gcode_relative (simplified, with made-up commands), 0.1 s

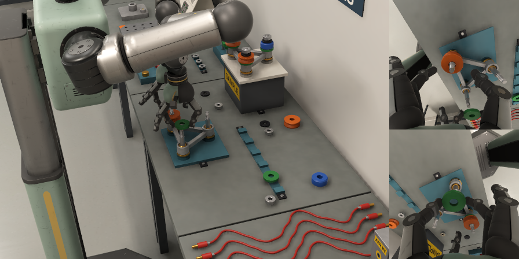R 320 -41 143, 1 0 -100, -94 34 -1, 41, tips 0 -31 145, 23 78 145, 0 28 146, -23 82 144. L 323 104 130, -2 -2 -100, 90 -43 -1, 68, tips 0 43 145, 23 -100 132, 0 -42 147, -23 -100 132. Base. Camera 45 -1434 1067, 18 81 -56, 96 -26 -6

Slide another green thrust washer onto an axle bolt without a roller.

T1 G91 G1 X-0.8 Y0.3 Z-1.5 A0.2 B0.0 C-0.2 S26.2
T2 G91 G1 X14.7 Y-2.7 Z11.4 A-0.5 B0.1 C3.8 S68.1
